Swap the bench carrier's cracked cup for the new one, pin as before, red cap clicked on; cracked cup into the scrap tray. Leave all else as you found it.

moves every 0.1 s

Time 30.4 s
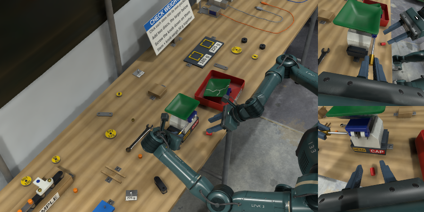C547 R530832533425564515519500598043e614801587 L500820514543564563583500444012e532809435

R500513499e500504499 L503500506
R500517498500500500495e500505499 L503500506
R500518499 L504500506
R500516499500499500497 L504500506
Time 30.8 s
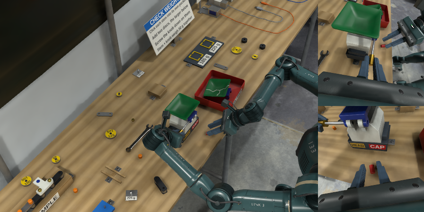C547 R530838532425564515519500598029e614804586 L501820516543565563583500444012e533809437

R500512500 L503500505
R500509501 L502500503
L501500502
L501500501
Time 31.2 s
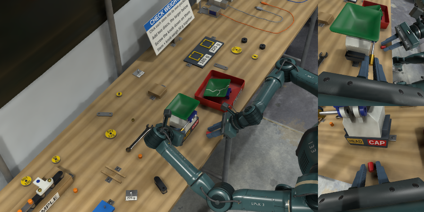C547 R530842532425564514518500598026e615806586 L502820518543565563583500444012e533809438

hold
hold
R500500500500500500474
hold
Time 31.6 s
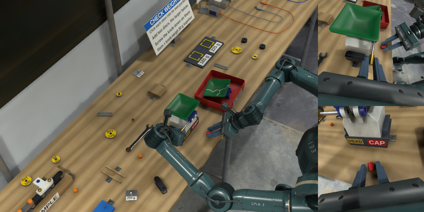C547 R530842532425564514518500598021e615806586 L502820518543564563583500444012e533809438

hold
hold
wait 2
R500499499
R500494499 L501500502
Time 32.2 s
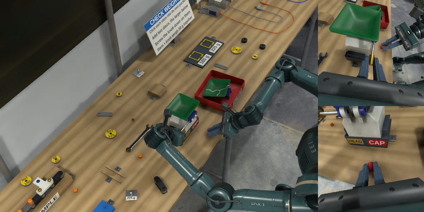C547 R530842532425564514518500598014e615806586 L502820518543564563583500444012e533809437

R500487500 L503500504
R500478502500496500500 L505500507
R500473504500491500500 L506500508
R499479506500487500500 L506499508
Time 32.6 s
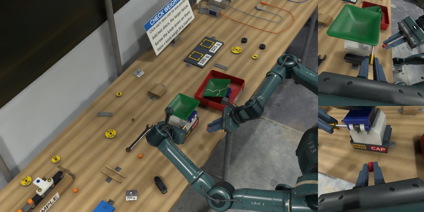C547 R530834533424564509512500599014e617802588 L504820521543564563583500444012e533809439

R499486507500483500500 L505500508
R499490508500482500500 L505500509
R500490508500481500500e523488511 L506500509
R500490508500481500500e519486508 L506500509
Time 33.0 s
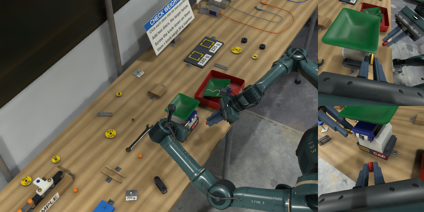C547 R530829536424565490486500599014e626797593 L507820524543564563583500444012e534810441

R501490508500482500500 L505500508
R501490508500482500500 L505500507
R500491508500481500500 L504500506
R498491509500481500500
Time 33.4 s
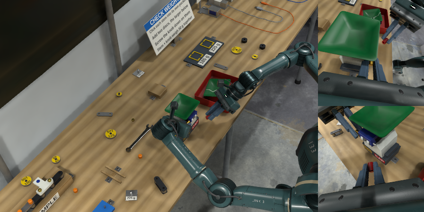C547 R530824540430565469459500591014e633793596 L509820528543565563583500444012e535810442

R498492509500482500500
R496492508500482500500
R494494508500481500500
R492494509500481500500
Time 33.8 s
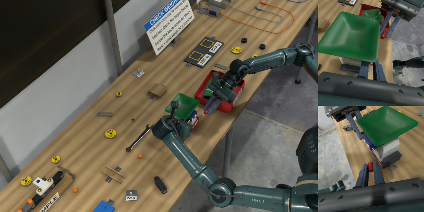C547 R528821544441565452437500577014e631794595 L509820528543564563583500444012e535810442

R492494509500481500500
R492495509500483500500
R492496507500485501500
R491498502500490501500
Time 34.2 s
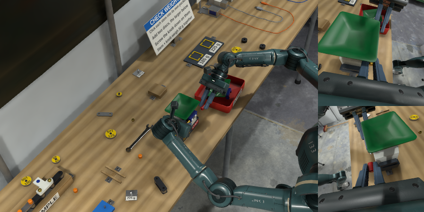C547 R524819547455564438419500559014e623796592 L509820528543564563583500444012e535810442

R491499497501495500500
R494499496
hold
hold
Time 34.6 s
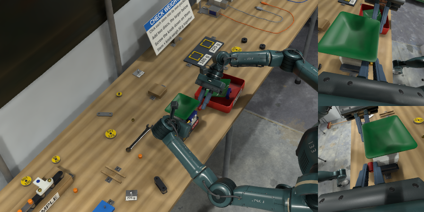C547 R522818546458565436416500555014e619796590 L509820528543564563583500444012e535810442

hold
hold
R498500498
R496500495
R495500494
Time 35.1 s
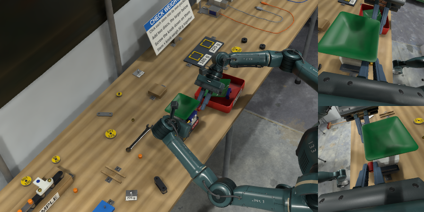C547 R521818545458565436417500555014e618796589 L509820528543564563583500444012e535810442

R495500494
R495500494
R496500495
R497500496
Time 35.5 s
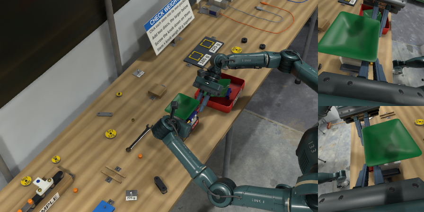C547 R519818543458565436416500555014e616796588 L509820528543565563583500444012e535810442

R498500497
hold
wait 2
R499500499 L501500501
R498500498 L501500503
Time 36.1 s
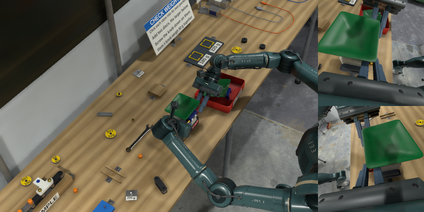C547 R519818542458565436417500555014e615796588 L509820528543564563583500444012e535810442

R497500496 L502500504
R497500495 L503500504
R495500493 L504500506
R494500491499499501500 L505500508
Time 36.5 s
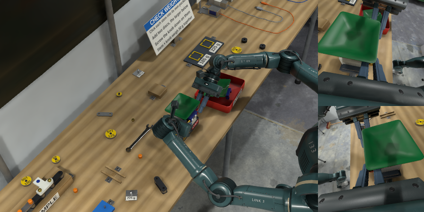C547 R518818541458566437417500555014e615795587 L509820528543565563583500444012e535809443

R493500490 L506500509
R493500490 L506500510
hold
hold
R495500493 L505500508
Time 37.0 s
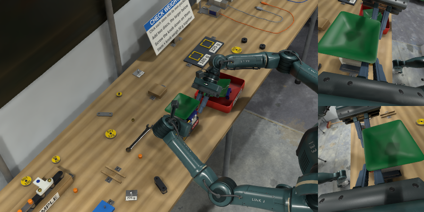C547 R518818541459566437416500555014e614795587 L509820528543565562583499444012e535809443

R497500496 L503500505
R499500499 L501500503
R501500502 L500500501
hold
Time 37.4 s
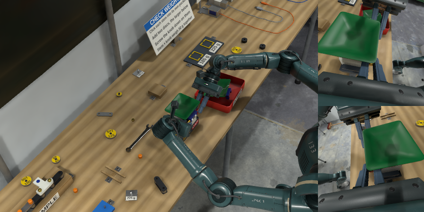C547 R518818541458564436416500555014e615796588 L509820528543565563583500444012e535809443

L499500500
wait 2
R501501502500500500512 L500500500500500500514
hold
R501500502
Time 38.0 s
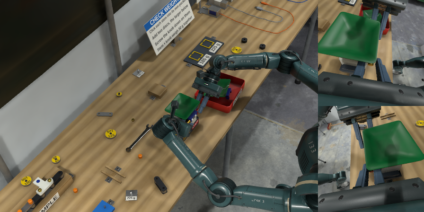C547 R518818541458564436416500555014e615796588 L509820528543565563583500444026e535809443

hold
hold
hold
hold
